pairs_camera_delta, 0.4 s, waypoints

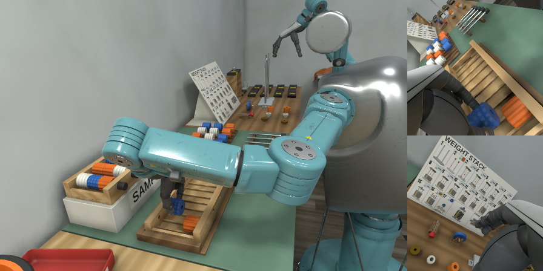R 379 -369 1195, 7 93 37, -80 -18 58, 96, tips 15 -12 123, 21 106 124, 4 106 125. L -66 154 603, 6 92 38, -34 38 -86, 17, tips 15 -25 124, 15 -70 125, 7 -45 62. Base. Camera 447, -7 -93 -37

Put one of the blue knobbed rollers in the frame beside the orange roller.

R: position x=+0 y=+0 z=+0 | L: position x=+2 y=+21 z=+8 rotation rx=-0.2 ry=+0.0 rz=+0.0 grip=-16 thumb thumb_x=+2 thumb_y=-21 thumb_z=-6 index index_x=+3 index_y=+22 index_z=-7 middle middle_x=+0 middle_y=+0 middle_z=+0
